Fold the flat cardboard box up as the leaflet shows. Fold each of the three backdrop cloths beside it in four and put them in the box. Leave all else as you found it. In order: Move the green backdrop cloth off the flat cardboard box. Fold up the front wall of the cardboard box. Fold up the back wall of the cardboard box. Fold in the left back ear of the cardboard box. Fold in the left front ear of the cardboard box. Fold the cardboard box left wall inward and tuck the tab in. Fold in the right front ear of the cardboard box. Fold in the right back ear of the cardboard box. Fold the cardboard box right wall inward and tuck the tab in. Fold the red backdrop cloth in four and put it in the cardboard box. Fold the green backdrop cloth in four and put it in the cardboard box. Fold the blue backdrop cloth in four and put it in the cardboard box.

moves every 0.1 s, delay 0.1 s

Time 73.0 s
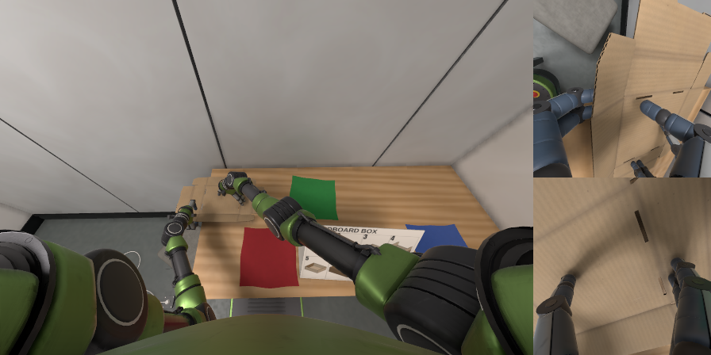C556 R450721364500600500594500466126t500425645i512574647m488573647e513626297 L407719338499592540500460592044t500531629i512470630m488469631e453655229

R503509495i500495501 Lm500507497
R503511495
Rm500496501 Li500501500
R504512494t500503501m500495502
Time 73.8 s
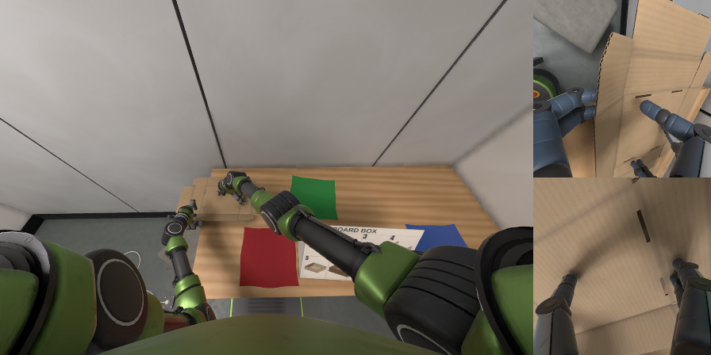C556 R449722365500600500594500466126t500426646i512575646m488575646e511622300 L407719338499591540499460591044t500531629i512470630m488470631e453655229

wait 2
Rt500501500i500491503m500492503 L501497501
Ri500491504 L502496502i500500501m500505497
L503494503499500499500
R505512494t500500501 L504493504498500499500
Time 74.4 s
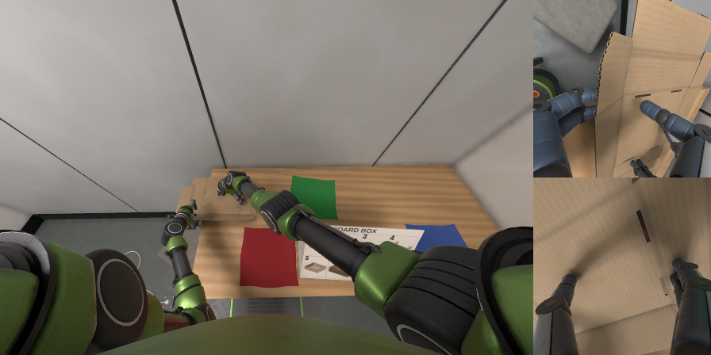C556 R449722365500600500594500466126t500425645i512575646m488575646e511621301 L407718339499591540499460591044t500531629i512470631m488470631e453655229

Ri500491504m500492503 L505492506
L506492507497500500500
L506493507i500500499
R505511493i500490503m500491503 L506494508497500500500
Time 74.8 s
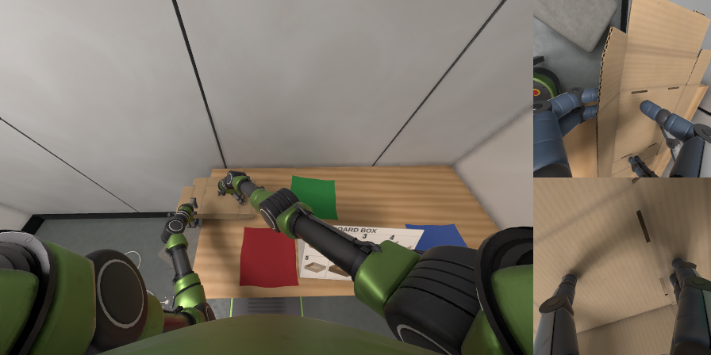C556 R449721365500600500594500466126t500425646i512575647m488575646e509619302 L408716340500592539500461592044t500531629i512470631m488470630e451655230

Rt500500499 L506495508i500501499
L507495509
Ri500490503 L507495509498499499500
Rm500492503 L507495509497499500500
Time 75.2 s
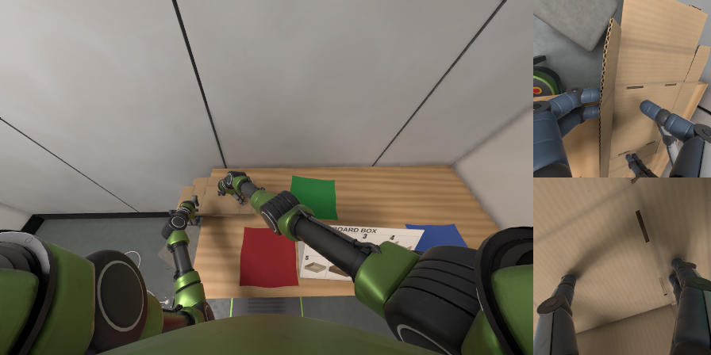C556 R449721365501600500594499466126t500424645i512574647m488574647e511622300 L410714342500593537500463593044t500531629i512470631m488470630e451655230

R504511494 L507496509
L506496510498500500500m500505499
R504512494 L505497510498500499500
L504497511498500499500
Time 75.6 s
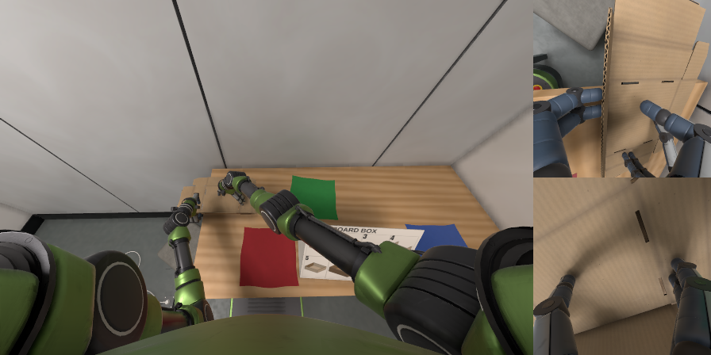C556 R449722365501600500594499466126t500424645i512574646m488574647e510620301 L412713345500594535499465594044t500531629i512470631m488470630e449655232

Rt500502501 L503498511497500500500
L501499512i500502499m500505499
L501500512497500500500
Rt500502502 L501501512m500505499
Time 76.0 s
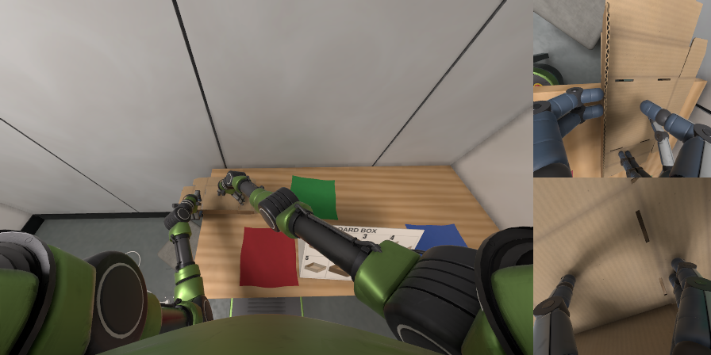C556 R449722365501600500594499466126t500424645i512574646m488574646e509619302 L413712348500594533500467594044t500531629i512470630m488470630e447656235

L500501510m500505500
Ri500490504 L500501508498499500500
L500502506i500501500
Rm500492504
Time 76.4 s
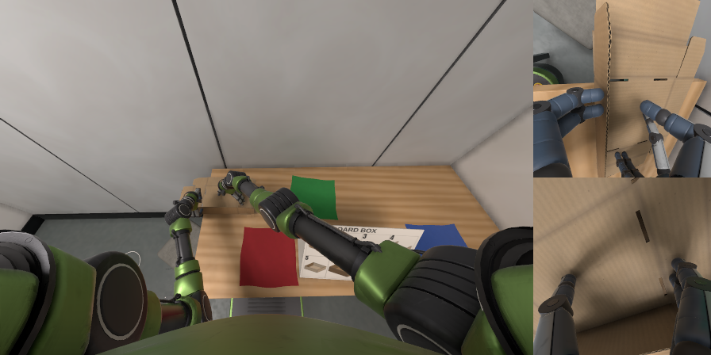C556 R449721365500600500594500466126t500425646i512574646m488574646e509620302 L413712351500595531499469595044t500531629i512470630m488470631e446656238

hold
hold
R505512493t500501500 Lm500505498
hold
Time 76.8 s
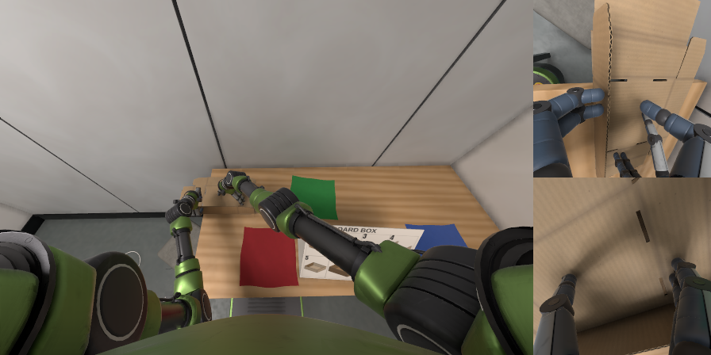C556 R449721365500600500594500466126t500425646i512574647m488574647e510620302 L413712351500595531499469595044t500531629i512471630m488470631e446656239

Rm500491502
Ri500490503 L500501501500500500500i500500501
Rm500492502 L500501501
hold
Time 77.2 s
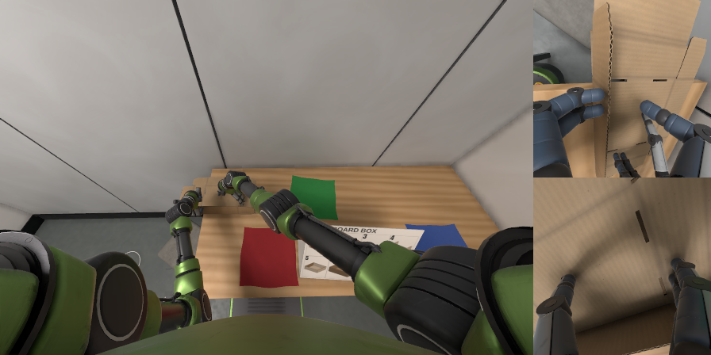C556 R449721365501600500594499466126t500424645i512574647m488574647e510621301 L413712351500595531499469595044t500531629i512470631m488470631e446656238

hold
L500502500
Rt500503501 L500503498
L500503495
Ri500491503 L500504492
L500504490
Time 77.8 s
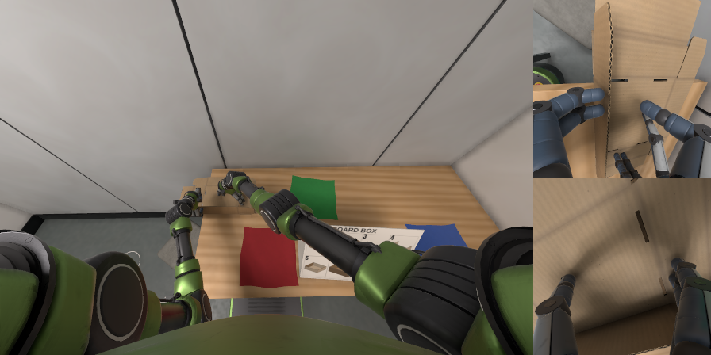C556 R449722365501600500594499466126t500424645i512574647m488574647e510621301 L413712350500595531499469595043t500531629i512470631m488471630e446656238

L500505489m500503500
L500505489m500501500
Rm500493503 L500505490m500501501
L500506490m500500501
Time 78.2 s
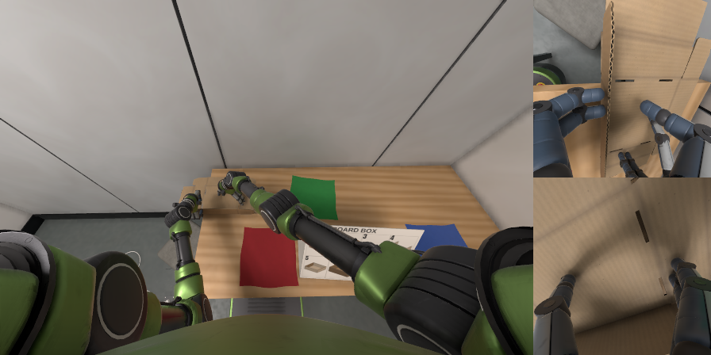C556 R449722365501600500594499466126t500424645i512574647m488574647e510621301 L413713347500595531499469595042t500531629i512470631m488473629e448656234

L500506491
Rt500503501 L500506492m500499501
L500504494
hold
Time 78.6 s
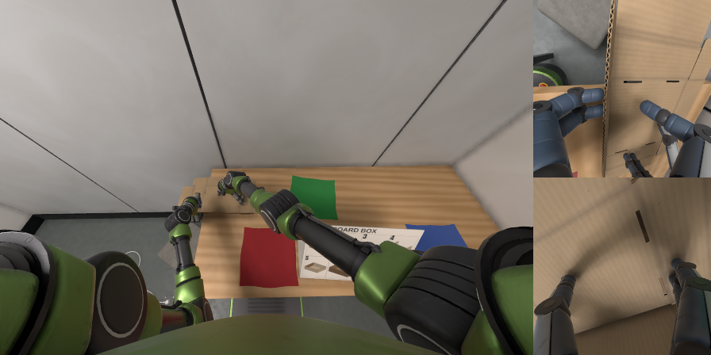C556 R449721365501600500594499466126t500425645i512574647m488574647e510621301 L413714343500595531499469595043t500531629i512470631m488471631e449655232

Rt500503502 Lm500499500
L500501500
Rt500504502
hold
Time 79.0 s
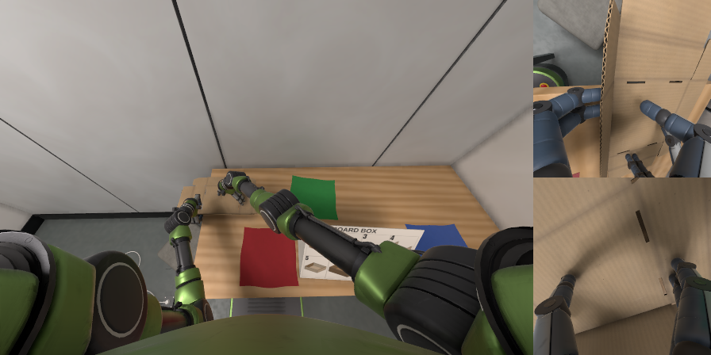C556 R449721365501600500594499466126t500425645i512574647m488574647e510621301 L413715343500595531499469595044t500531629i512470631m488470631e449655232

hold
Li500500499
Rm500492502
L500501501
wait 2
R505509494 L500502501
R505507494 L500502500
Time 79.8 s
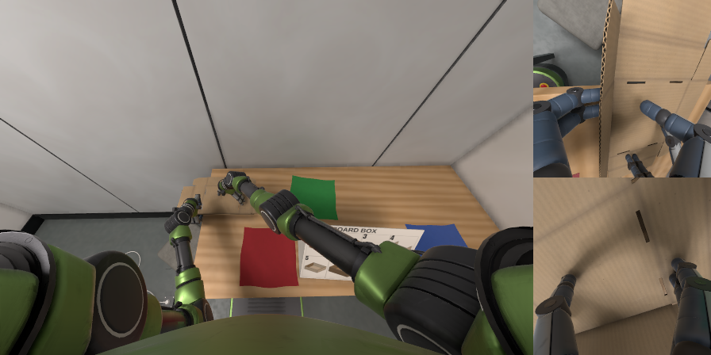C556 R449721365500600500594500466126t500425645i512574646m488574646e510621300 L413715343500595531499469595044t500531629i512470630m488470631e449655232

R505503494 L500503499
R506499494499498500500t500504502m500493503 L500503497
R509497495499494500500 L500504495
R512497497500490500500m500496502 L501503494
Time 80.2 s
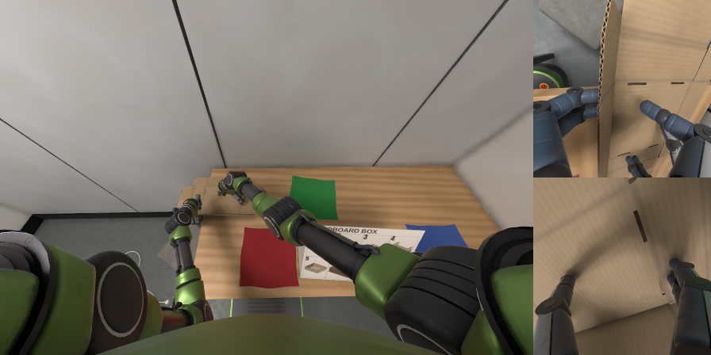C556 R451721363501600499595499468126t500425646i512570648m488570648e514627296 L413716341500595530499470595044t500531629i512470630m488470631e450655230

R514497499500487500500i500496502 L501503494
R515499500500486500500i500499500m500501500 L501503495
R514501501500486500500i500502500m500505499 L501503495
R513503501500488500500t500501500i500504499m500506498 L501503495
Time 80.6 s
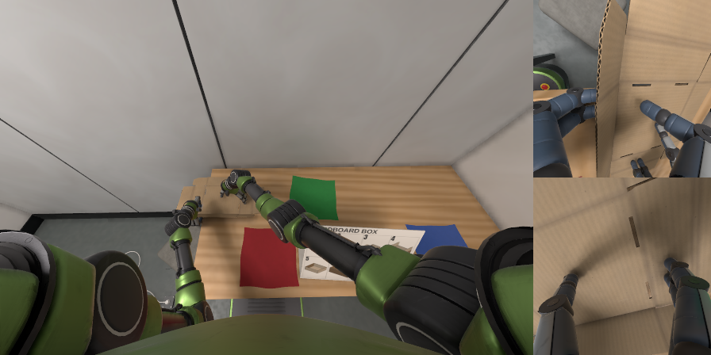C556 R455720363501600499598499482123t500427647i512566649m488569649e517628296 L413717340500595531499469595044t500531629i512470630m488470631e451655229

R512504501500491500500t500501500i500505498 L501503496
R510505499500493500500t500499500i500505498 L501503496
Ri500505498
Ri500505498
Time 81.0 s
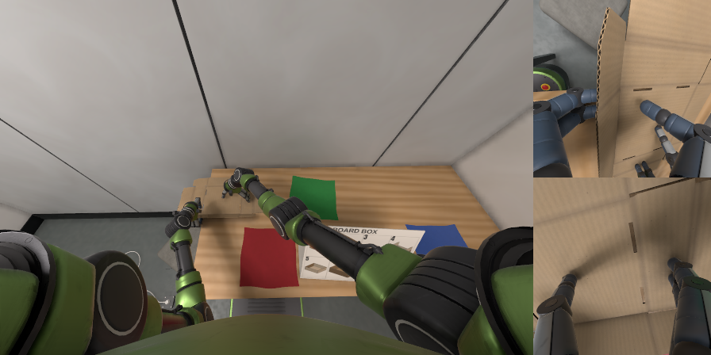C556 R457721364501600500600499490126t500424646i512571648m488573647e518627298 L413718339500595531499469595044t500531629i512470630m488470631e451655229

hold
Ri500504498m500501499
R503503497i500503499
Rt500503500
hold
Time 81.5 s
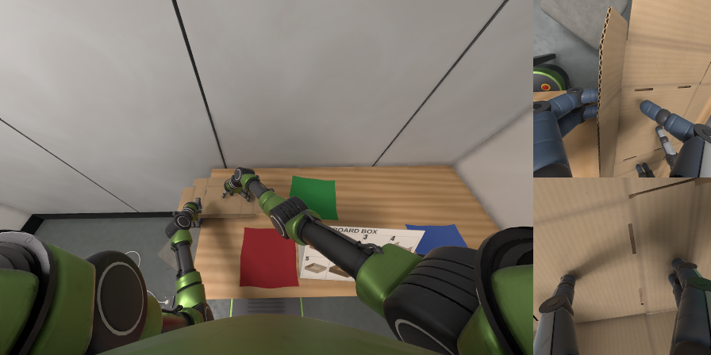C556 R457721364500600500600500491126t500424646i512575646m488574646e518627298 L413719339500595531499469595044t500531629i512470630m488470631e451655229

hold
Rm500501500 L502498498
Ri500499501
Rt500504502
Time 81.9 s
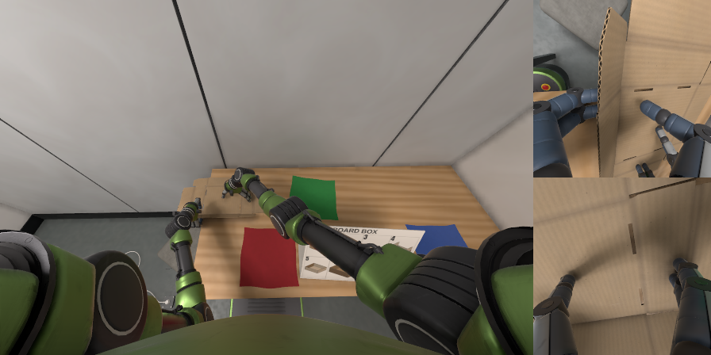C556 R458721364501600500600499491126t500424644i512576646m488574646e518627298 L413718339500595531499469595044t500531629i512470630m488470631e451655228

Ri500498501 L501499499
hold
Rt500504502
Ri500498500
R503505497
R503509497i500497500
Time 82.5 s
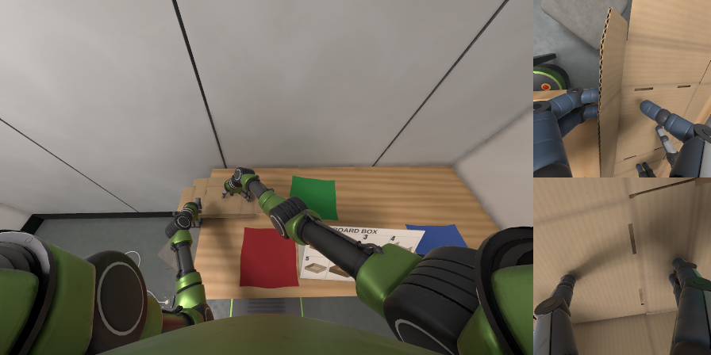C556 R457721364500600500600500491126t500424645i512575646m488574646e518627298 L413718339500595531499469595044t500531629i512470630m488470631e451655228

R503512497i500497501
R503513497t500505502
R504513496i500496502m500499501
R505512496t500504502m500497501
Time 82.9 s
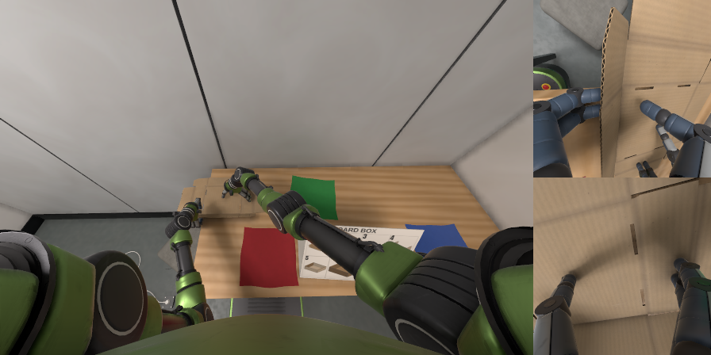C556 R456722366500600500600500491126t500426645i512577645m488577645e515622303 L413718339500595531499469595044t500531629i512470630m488470631e451655230

R505510496i500493503m500496502
Rt500503502
R505509496i500492504m500495503
hold
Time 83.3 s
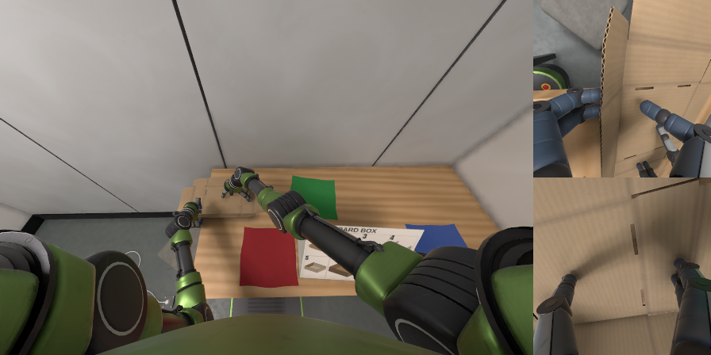C556 R457722366500600500600500491126t500425646i512577645m488576646e516624302 L413718339500595531499469595044t500531629i512470630m488470631e451655230

R505509496i500492503m500495502
Ri500491503m500495502
R504509496
Rm500495501
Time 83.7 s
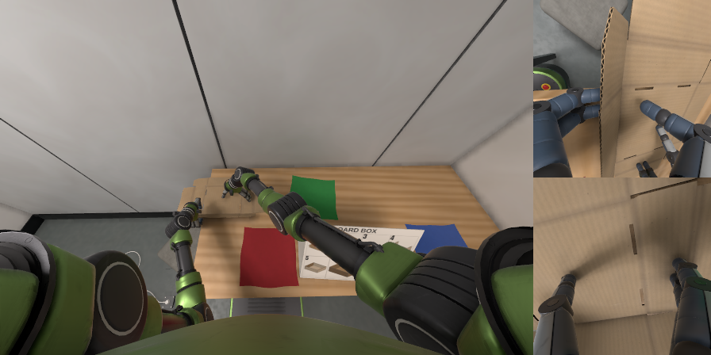C556 R457721365500600500600500491126t500425646i512575646m488575646e516625301 L413718339500595531499469595044t500531629i512470630m488470631e451655229

Rt500504501i500492503
hold
Ri500491503m500495502
hold
Rt500505502
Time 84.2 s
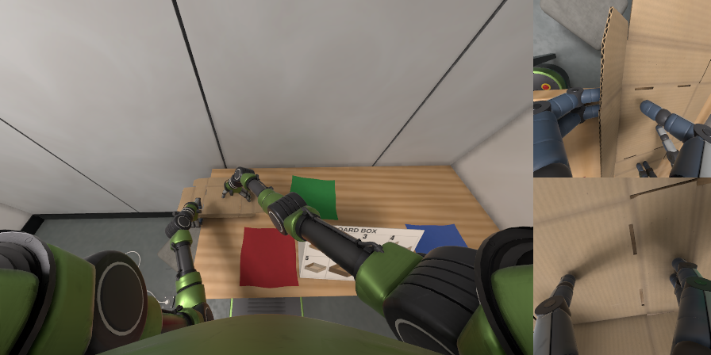C556 R457722365500600500600500491126t500424645i512575646m488575646e516625301 L413718339500595531499469595044t500531629i512470630m488470631e451655229

Rm500494502 L501499501
Rm500494503 L502498501
Ri500490504 L502497502
L503496503
L504495504501501501500
Rt500506503 L504495504
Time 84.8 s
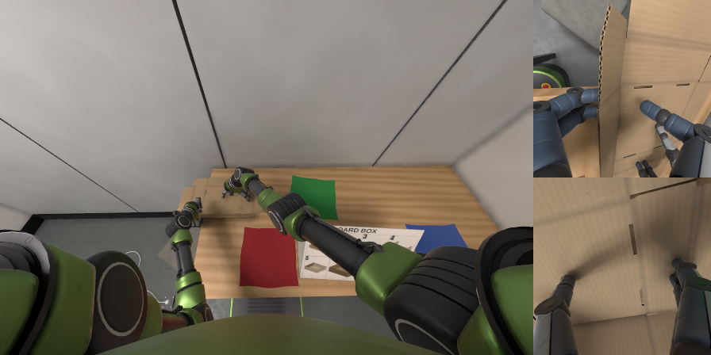C556 R457722365501600500600499491126t500424645i512575646m488575647e516625301 L414717340500595531499469595044t500531629i512470630m488470631e451655229

L505495504500500500500
L505496505
Rm500493502 L505496506498500500500
Ri500490503 L504496506498500500500i500500501
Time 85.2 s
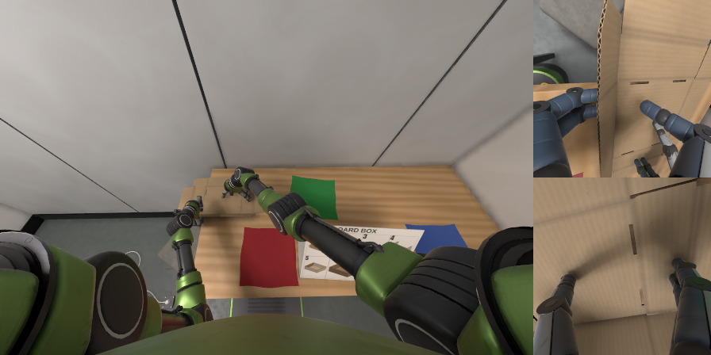C556 R457721365500600500600500491126t500424645i512575647m488575647e516625301 L415716341500595531499469595044t500531629i512470630m488470631e450655230

L503496507497500500500
L502497507497500500500i500501500
Ri500489504 L501497508497500500500
L501497508497500500500
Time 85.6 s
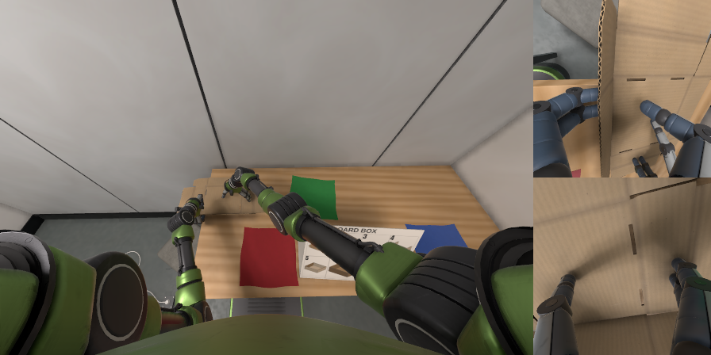C556 R457721365500600500600500491126t500424645i512574646m488574646e516625301 L416714343499596528500472596045t500531629i512469631m488469631e449655232

Rt500507503m500493503 L500497508497500500500i500502499
L500497508497500500500
L500498508497500500500m500502499
Rt500507502 L500498508497500500500i500503499
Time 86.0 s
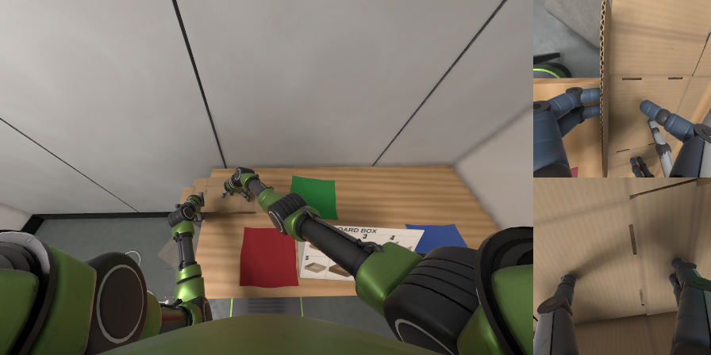C556 R457721365500600500600500491126t500424646i512575646m488574646e516625301 L416714345500597525500475597045t500531629i512469631m488469631e448656234

L500499509497500500500
L500499509497500500500
L500499509497500500500
Ri500488504 L500499509497500500500i500504499
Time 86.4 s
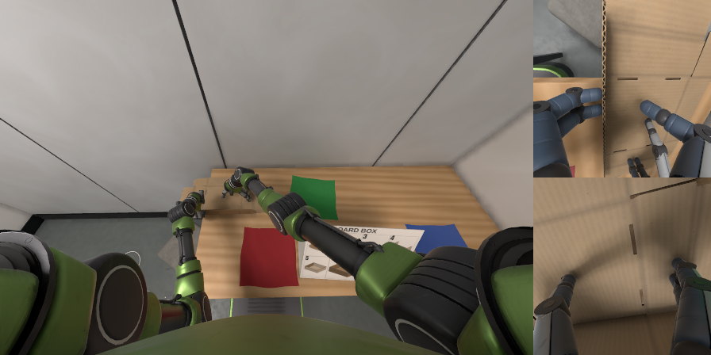C556 R457722365501600500600499491126t500425645i512575646m488575646e516625301 L416714347500598522500478598045t500531629i512469631m488469631e446656238

Rt500507503 L500500509497500500500m500503499
Rm500492503 L500500509497500500500
L501501509497500500500
L501501509i500505498
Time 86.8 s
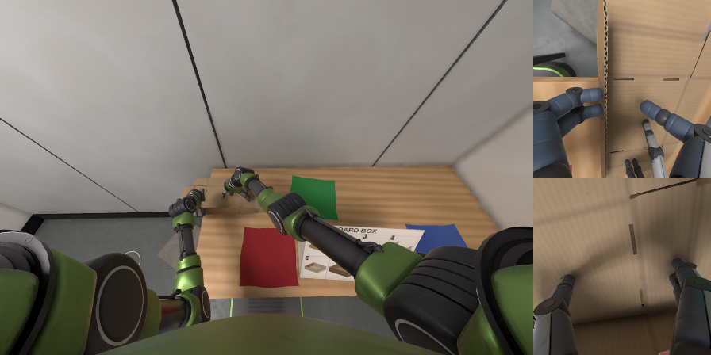C556 R457722365501600500600499491126t500424645i512574647m488574647e516625301 L416714350500598519500481598045t500531629i512469631m488469631e445656241

L500501509497500500500m500503499
Rt500508504 L500502509
L500502509497500500500m500503499
L501503509497500500500
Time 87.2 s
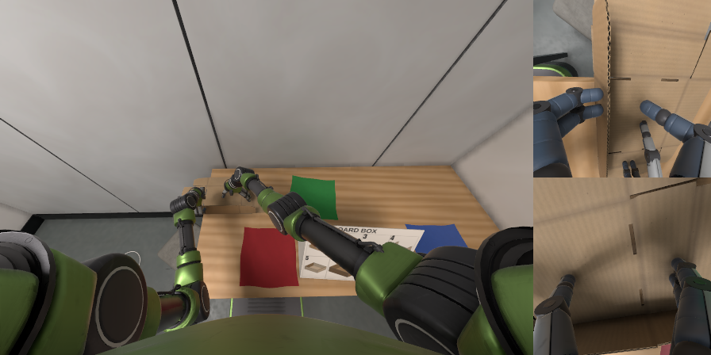C556 R457721366501600500600499490126t500424645i512574647m488574647e516625301 L416714352500599516499484599045t500531629i512469631m488470630e444656244

L501503509m500503499
L500504508498500500500
Rt500509503 L500504508497500500500i500505499
L500504508m500503500
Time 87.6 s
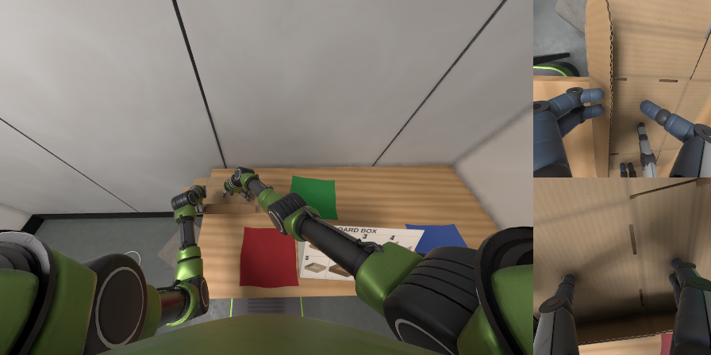C556 R457721366500600500600500490126t500424646i512574647m488574647e516625301 L416715354500599513499487599044t500531629i512470630m488470630e442656248

L500505508497500500500
L500506507
Rt500509503 L500506507497500500500
L500506506
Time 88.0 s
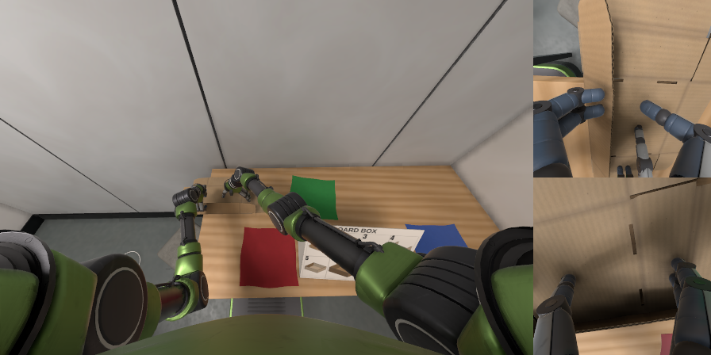C556 R457721366500600500600500490126t500425645i512574647m488574647e516625301 L416716356500600510499490599043t500531629i512471630m488471630e442655252

L500506506498500500500m500502500
L500506506
Ri500488503 L500501501i500504500
R503510495
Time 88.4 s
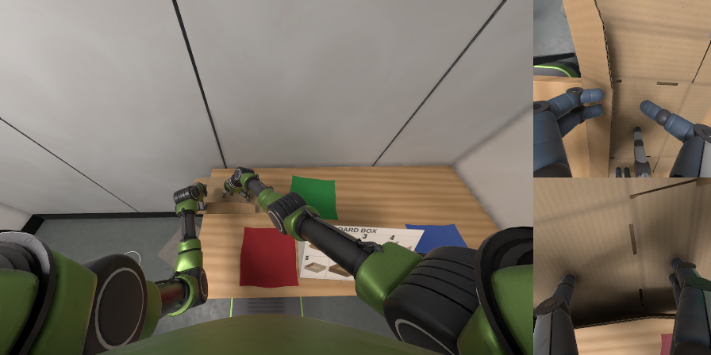C556 R457721366501600501600499490126t500425645i512574647m488574647e516624301 L416717357500600507499493600045t500531629i512470630m488469630e441655254

hold
hold
Li500504500
Ri500489504
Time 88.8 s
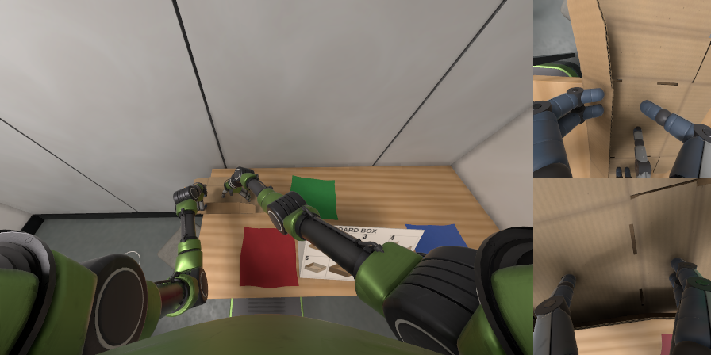C556 R457721366501600500600499490126t500425645i512573646m488574647e516624301 L416717357500600508499492600044t500531629i512470630m488470630e441655253

hold
R504510495i500490504m500492502 L501501500501500500500
L501499498
L501498495502500500500i500503500m500502500
Rm500492503 L501496493502500500500
L501496491503500500500
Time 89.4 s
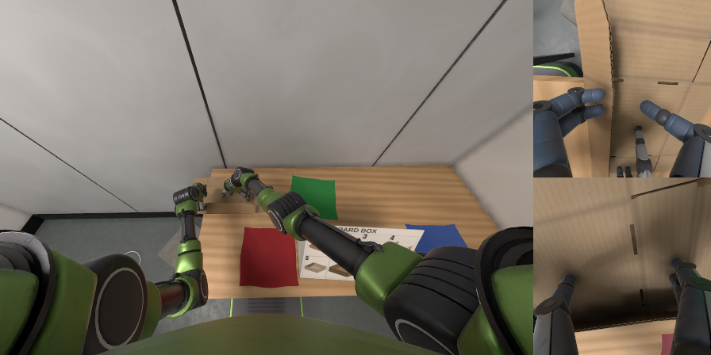C556 R457721366500600500600500490126t500425645i512574647m488574646e516624301 L416716356500600509499491600043t500531629i512471630m488471630e442655251

L501496489
L500498488502500500500i500501500
L500499488502500500500m500499500
L500500487502500500500i500499500m500498500
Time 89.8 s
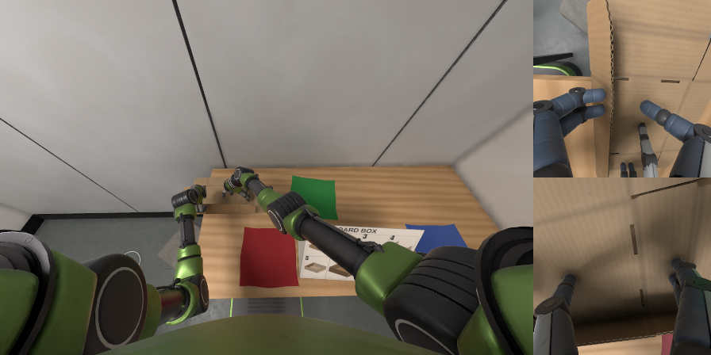C556 R457721366501600500600499490126t500425645i512574647m488574646e516624301 L416714352500599511499489599042t500531629i512472630m488472630e443656246

L500500488502500500500i500499501
L500501487502500500500i500499501
Rt500508503 L501501488i500499501
L501502488502500500500
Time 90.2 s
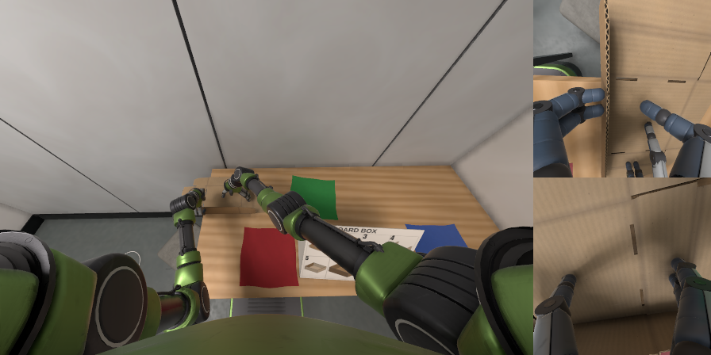C556 R457721366501600500600499490126t500425645i512574647m488574646e516624301 L416714348500599514499486599044t500531629i512471631m488470630e445656242

L501503488502500500500
Rt500507504 L500505488502500500500
L500506488502500500500
L500506490
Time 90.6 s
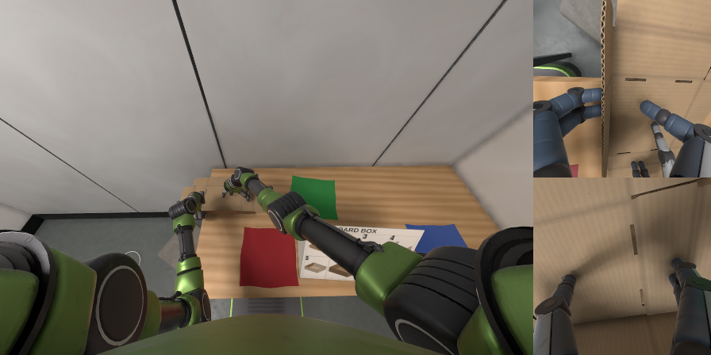C556 R457721366500600500600500490126t500425646i512574647m488574646e516624301 L416715344500599516499484599044t500531629i512470631m488470630e446656237

L500505492501500500500i500500499
Rt500507502m500493503 L500504496501500500500
hold
R504510494i500491503
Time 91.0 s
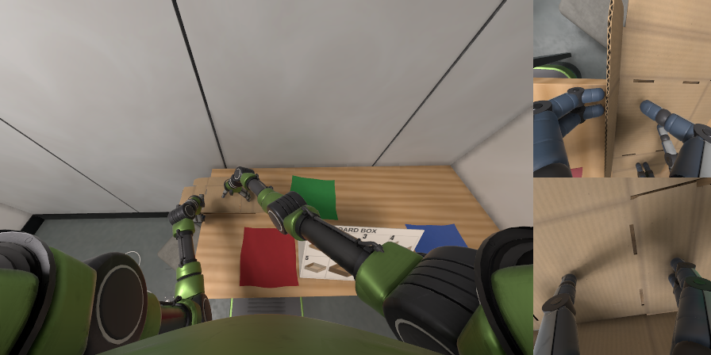C556 R457721366500600500600500490126t500425646i512574647m488574647e516624301 L416717342500598517499483598044t500531629i512471630m488470630e447656235

R504509494t500507502
Rm500493503
hold
hold
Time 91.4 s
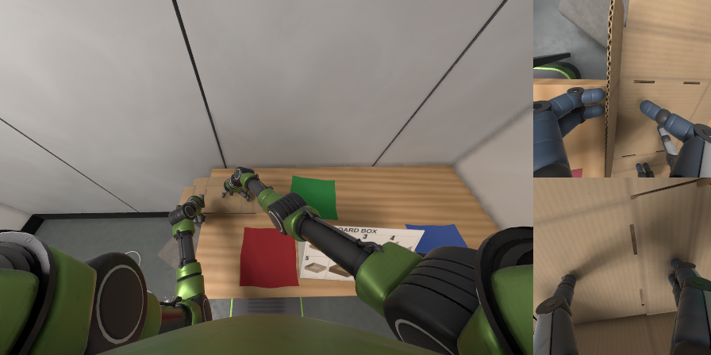C556 R457721365501600500600499491126t500425645i512573647m488573647e516625300 L416717342500598518499482598044t500531629i512471630m488470630e447656235

R504510494 L501494499
Rm500494502 L500487499
Ri500492503 L499477499498500500500
L498470502497500500500
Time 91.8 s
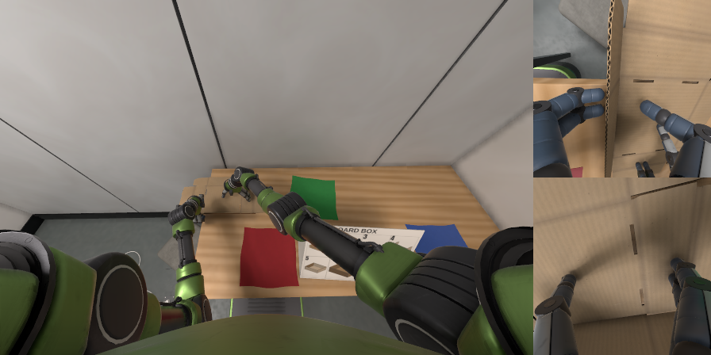C556 R457721366501600500600499491126t500425645i512573647m488574647e516624301 L416715342500598517499483598044t500531629i512471630m488470630e447656235

L496469509491500500500
L493473517486500500500
Rm500494502 L490479526481499500500
Ri500493503 L489486532478499500500
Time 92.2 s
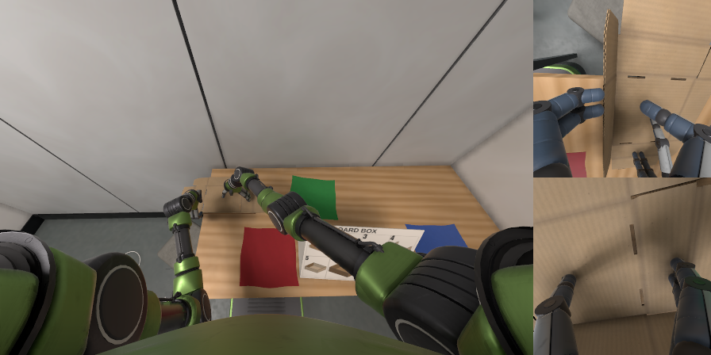C556 R457721366501600500600499491126t500425645i512573647m488574647e516624301 L415706345500600508499492600044t500531629i512471630m488470630e444656245

L489491535477499500500
Rm500494502 L490495534476499500500
L491502531476498499500
Rt500506503 L492509528476498499500
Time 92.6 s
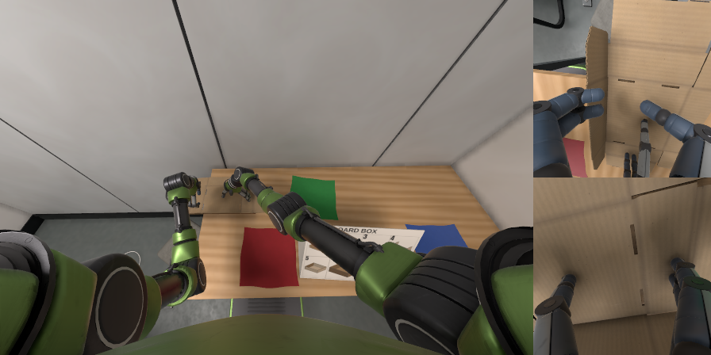C556 R457721365501600500600499491126t500425645i512574647m488574647e516625301 L411703353500599485498515599044t500531629i512471630m488470630e438653262

Ri500493502 L493519525477498499500
Rm500494502 L494525522479499500500
L496526516483499500500
L498522511488500500500
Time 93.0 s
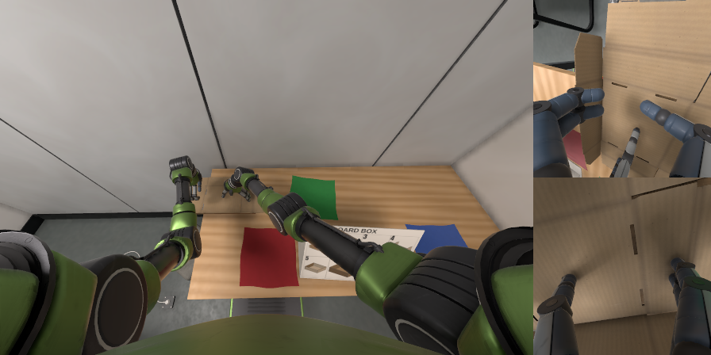C556 R457721365500600500600500491126t500425646i512574647m488574647e516625300 L408709362502590457496543590044t500531629i512471630m488470630e431642289

R505509494 L499514505493500500500
hold
hold
Rt500506502 L501501500
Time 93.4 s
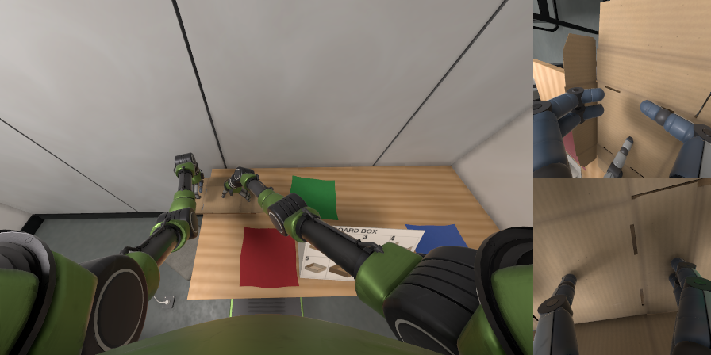C556 R457721365500600500600500491126t500425646i512574647m488574647e517625300 L408714363502586450496550586044t500531629i512471630m488470630e430637295

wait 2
R504508494
R504506494m500495502
R504504494499499499500
R504504492499497499500
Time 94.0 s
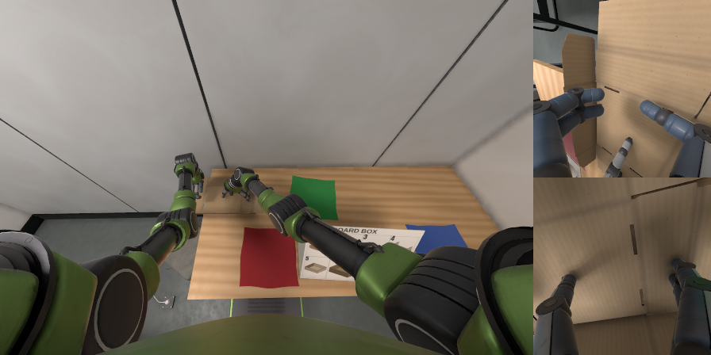C556 R457721365500600500600500491126t500425646i512573647m488573647e517626299 L408714363502587450496550586044t500531629i512471630m488470630e430638295

R504503489499495499500i500494502
R504504486499492499500t500506502
R505504484499491500500
R505504483499490500500t500505502i500496501m500498501
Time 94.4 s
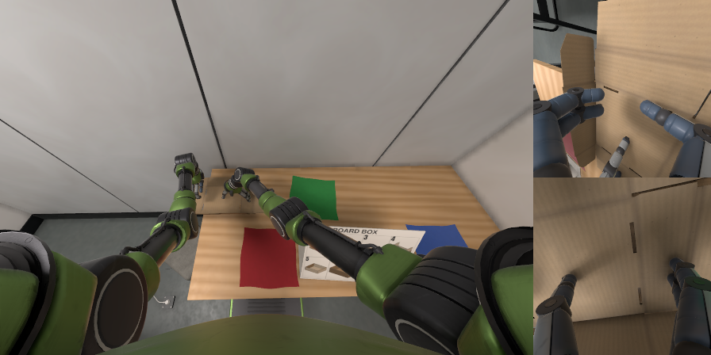C556 R458721363501600500600499496126t500426646i512572647m488572647e519629296 L408714363502586450496550586044t500531629i512471630m488470630e430638294

R505504482499490500500i500497501
R505504482499490499500t500504502
R505505481499490499500i500499501m500499500
R506505481499490499500t500502501m500501500
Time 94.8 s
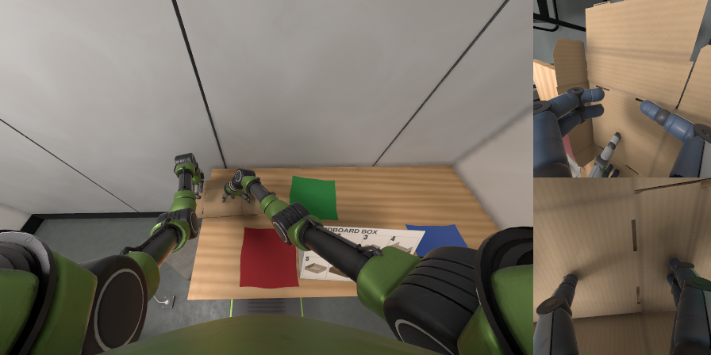C556 R458721359501600500600499506126t500427646i512571647m488571648e521632293 L408714363502586450496550586044t500531629i512471630m488470630e430638294

R506505481499490500500i500500501
R507505481500491499500t500502501
R507505481500492499500t500501501i500500499m500501500
R507505482499492499500t500501500m500501499
